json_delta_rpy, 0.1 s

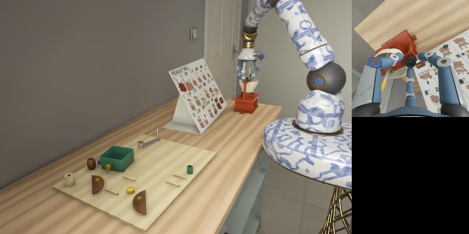R 409 -350 189, 0 0 -100, 87 50 0, 38, tips 0 -27 146, 23 13 146, -24 13 146. Base. Camera 79 968 475, 46 -81 -35, -87 -49 -2

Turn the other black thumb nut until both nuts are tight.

{"arm": {"position": {"x": -0.1, "y": 0.3, "z": -0.8}}}
